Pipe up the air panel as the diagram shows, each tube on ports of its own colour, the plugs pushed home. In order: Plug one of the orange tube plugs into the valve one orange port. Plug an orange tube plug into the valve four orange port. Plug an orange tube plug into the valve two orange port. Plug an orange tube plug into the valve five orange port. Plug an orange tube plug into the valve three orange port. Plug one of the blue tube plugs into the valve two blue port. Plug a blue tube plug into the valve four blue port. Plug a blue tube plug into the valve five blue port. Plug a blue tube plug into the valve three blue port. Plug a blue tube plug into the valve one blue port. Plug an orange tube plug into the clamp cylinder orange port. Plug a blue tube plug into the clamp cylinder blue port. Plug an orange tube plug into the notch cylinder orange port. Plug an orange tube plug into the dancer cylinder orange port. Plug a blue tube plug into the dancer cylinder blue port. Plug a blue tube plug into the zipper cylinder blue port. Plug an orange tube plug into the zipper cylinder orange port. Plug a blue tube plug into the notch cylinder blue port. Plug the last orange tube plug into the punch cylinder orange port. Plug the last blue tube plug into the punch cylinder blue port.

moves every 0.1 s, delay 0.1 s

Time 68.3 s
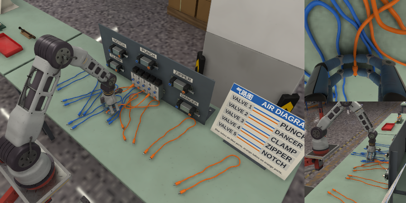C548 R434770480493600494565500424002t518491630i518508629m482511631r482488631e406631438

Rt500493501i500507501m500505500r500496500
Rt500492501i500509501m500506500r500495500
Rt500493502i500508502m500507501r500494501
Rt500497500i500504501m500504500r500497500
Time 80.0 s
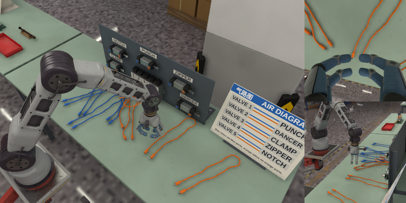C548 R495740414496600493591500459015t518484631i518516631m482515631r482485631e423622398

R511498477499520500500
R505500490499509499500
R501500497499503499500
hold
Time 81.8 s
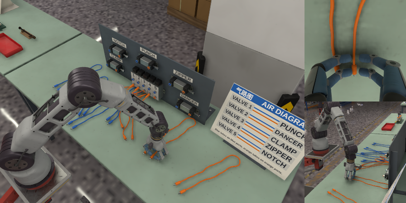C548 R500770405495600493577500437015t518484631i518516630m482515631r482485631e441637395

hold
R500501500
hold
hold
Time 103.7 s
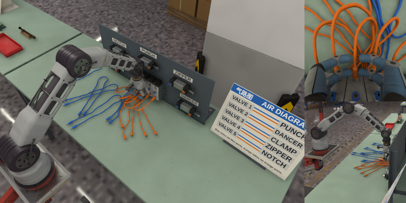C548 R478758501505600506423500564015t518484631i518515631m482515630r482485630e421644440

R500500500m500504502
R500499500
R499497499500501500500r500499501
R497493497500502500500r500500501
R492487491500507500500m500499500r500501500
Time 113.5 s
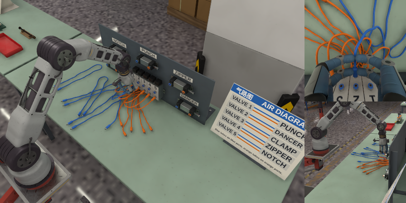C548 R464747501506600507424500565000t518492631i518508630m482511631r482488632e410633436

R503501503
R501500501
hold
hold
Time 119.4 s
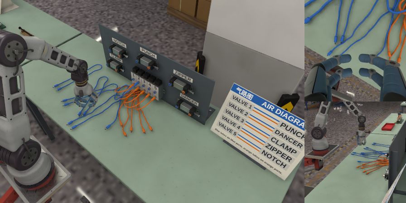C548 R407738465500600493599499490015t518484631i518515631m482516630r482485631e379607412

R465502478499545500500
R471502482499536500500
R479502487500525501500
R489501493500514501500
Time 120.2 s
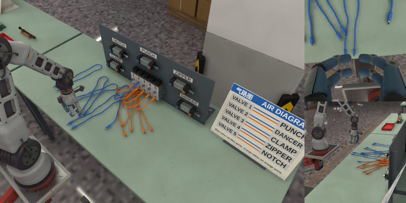C548 R391739455494600495570500428015t518484631i518515631m482516630r482485631e372603403

hold
R500503500
R500509500500501500500
R499524500500503500500
R498538500500504500500
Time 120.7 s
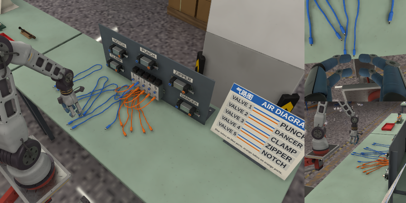C548 R391741455494600494569500428015t518484631i518515631m482516630r482485631e373604405

R498547500500504500500
R498548499500503500500
R499542499500502500500
R500532499
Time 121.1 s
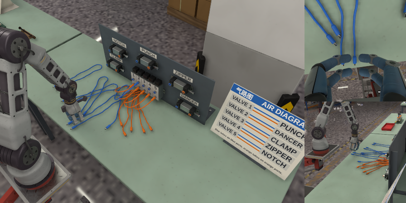C548 R390760455493600494565500424015t518484631i518515631m482516630r482485631e379611422

R500521499
R500512500
R500506500
R500503500
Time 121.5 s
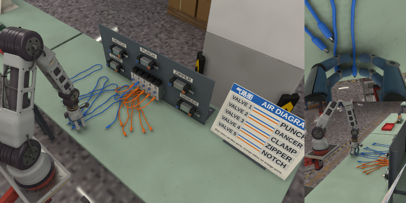C548 R390771455493600494565500424015t518484631i518515631m482516630r482485631e384618433

hold
hold
Rm500499500r500499499
hold
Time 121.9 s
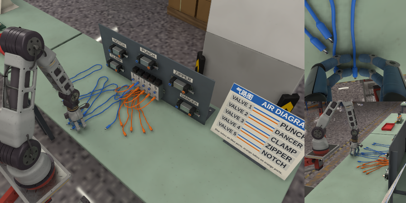C548 R390771454494600495565500424015t518485631i518515631m482516630r482485631e384618433

hold
Rt500502500i500498500r500502500
Rt500505500i500495500m500496501r500504501
hold
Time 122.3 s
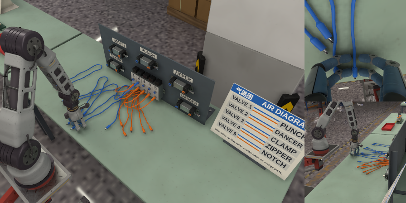C548 R390771454494600495565500424014t518485631i518515631m482515630r482485630e384618433

Rt500501499i500497499m500497499r500502499
Rt500503497i500493496m500492495r500508495
Rt500507495i500488493m500487492r500513492
Rt500507497m500488494r500512494
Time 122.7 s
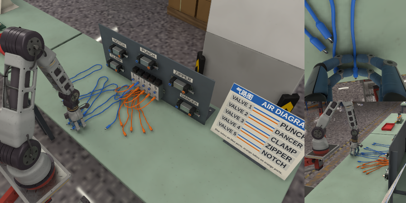C548 R390771454494600495565500424005t518489629i518510629m482512630r482488630e384618433

Rt500505498i500493496m500490495r500510495
Rt500506497i500492495m500488494r500512494
Rt500506497i500490495m500487493r500513493
Rt500507497i500489494r500514493
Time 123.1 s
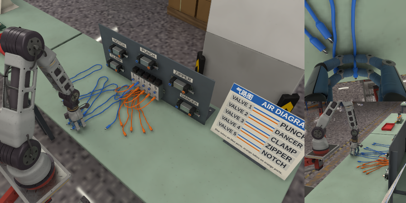C548 R390771454494600495565500424001t518491629i518508629m482512630r482488630e384618433

R500498500t500507496i500488493m500486492r500515492
R500495500t500508496m500485492
R500485500m500485491r500515491
R500477500
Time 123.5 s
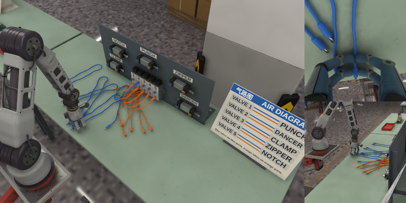C548 R390769454493600495565500424001t519491630i518508629m482512631r482488630e383617432

R499479500t500508495i500487492m500484491r500516491
R500486500
R500493500
hold
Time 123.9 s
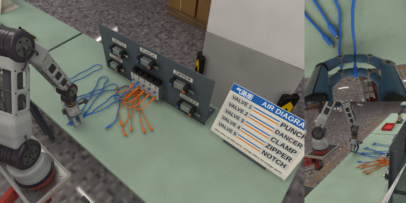C548 R390761454494600495565500424001t519491630i518508630m482511631r482488631e380612424

R500500500
hold
Rt500510493i500484490m500482488r500518488
R501499501500499500500t500514491i500479486m500477484r500524484
R504497502500495500500t500514490i500479485m500476483r500524483
R512492504500486500500r500525483
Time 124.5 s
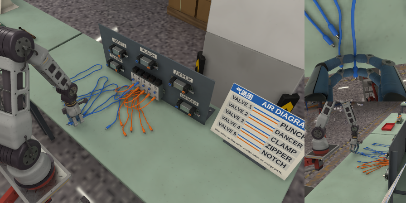C548 R390761455494600494565500424001t519492630i518508630m482511631r482489631e380612423

R522487506500477500500t500515490i500478484
R531481508500466500500
R539476511500456500500m500475482
R543474512500452500500t500515489r500525482
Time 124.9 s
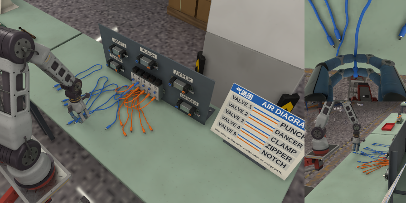C548 R401754457496600492591500458000t519492630i518508630m482512631r482489631e382610418

R544474512500450500500
R544475512500449500500
R544477512500450500500i500477483
R543482511500450500500
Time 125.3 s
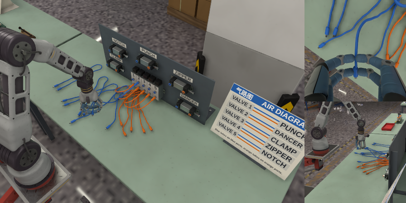C548 R421743462502600492595500532000t519492630i518508630m482512631r482489631e386609414

R542487511500449500500
R542493511500449499500
R542496511500450499500
R542496511500450499500
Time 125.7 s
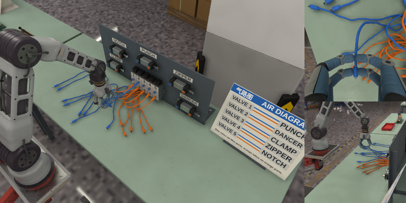C548 R437738466507600495555500584000t519492630i518508630m482512631r482489631e391611415

R542497511501450499500
R541499512501451500500
R540502513500453500500
R539508516500459499500
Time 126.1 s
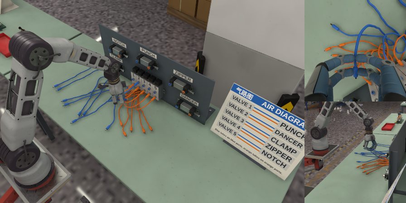C548 R458737472509600502474500597000t519493630i518508630m482512631r482489631e402617418

R537513518501465499500
R533517521501473499500
R529518522501480499500
R524516522500486499500
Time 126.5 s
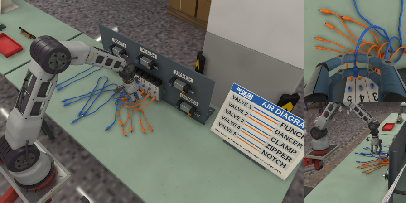C548 R472742479507600506435500576000t519493630i518508630m482512631r482489631e411624423

R519512519500492500500
R513507515
R508504509501499499500
R504501505
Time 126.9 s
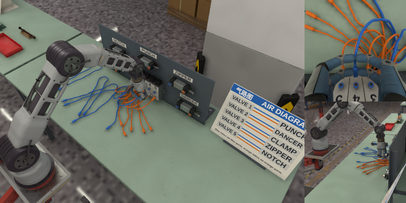C548 R481747487506600507425500566000t519493630i518508630m482512631r482489631e419633430

hold
hold
R500500500
hold
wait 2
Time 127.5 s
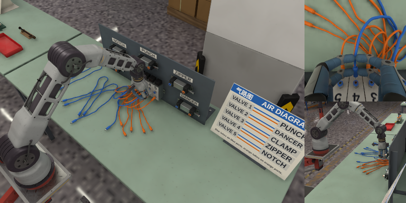C548 R482747488507599508425501566000t519492630i518508630m482512631r482489631e419634430

R501500501499500501500
R502500503
R505500506499500501500
R507498507498500502500
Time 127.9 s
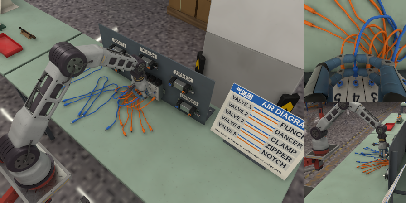C548 R483748489506600507425500566000t519492630i518508630m482512631r482489631e419635430

R507499507
R506500507
R505500507
R505500507
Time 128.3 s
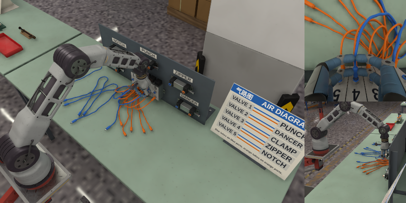C548 R485747492505600505425500566000t519492630i518508630m482511631r482489631e422638433

R506500507m500475482
R507499508
R506499507
R505499505
